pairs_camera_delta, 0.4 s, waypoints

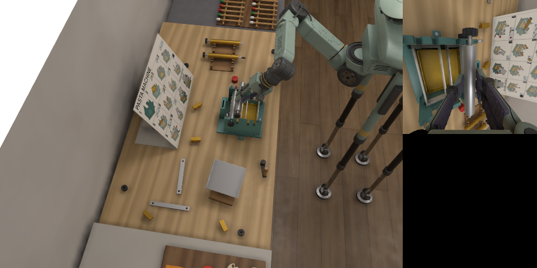R 172 -154 1545, -54 36 76, -82 -43 -38, 24. Base. Camera 1387, -2 -53 -85

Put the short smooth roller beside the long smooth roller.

position x=+2 y=+15 z=+15 rotation rx=+0.6 ry=-1.2 rz=-0.8 grip=-24 | base forward=+0 left=-1 turn_left=+0.0
